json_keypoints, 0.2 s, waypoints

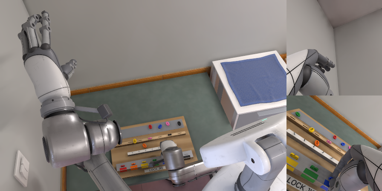R 458 -116 38, 0 0 -100, 81 -58 0, 0, tips 18 41 121, 19 59 123, 7 48 69, -11 45 62. L 504 147 852, 77 -62 -17, -35 -19 -92, 104, tips 9 10 133, 25 -112 135, 6 -113 135, -11 -113 131. Base. Camera -7 313 1235, 52 -39 -76, -66 -75 -8
{"right": {"points": [457.6, -115.6, 157.6, 449.8, -110.2, 37.6, 466.1, -121.8, 37.7], "thumb": [18.2, 41.2, 121.4], "index": [19.3, 59.3, 123.4], "middle": [7.4, 48.3, 69.5], "ring": [-11.0, 45.3, 62.1]}, "left": {"points": [411.7, 222.0, 872.6, 481.7, 135.8, 795.7, 525.3, 158.9, 909.1], "thumb": [8.8, 9.9, 133.1], "index": [24.9, -112.4, 134.9], "middle": [6.5, -112.6, 135.3], "ring": [-11.3, -113.2, 131.3]}, "base": [0.0, 0.0, 0.000]}

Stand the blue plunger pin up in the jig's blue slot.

{"right": {"points": [457.2, -114.8, 158.2, 448.8, -109.0, 38.1, 466.2, -121.4, 38.2], "thumb": [17.2, 36.2, 121.4], "index": [18.3, 65.3, 123.4], "middle": [7.3, 47.9, 70.3], "ring": [-10.9, 44.5, 63.4]}, "left": {"points": [411.9, 222.2, 872.5, 481.9, 136.1, 795.6, 525.5, 159.1, 909.0]}, "base": [0.0, 0.4, 0.000]}
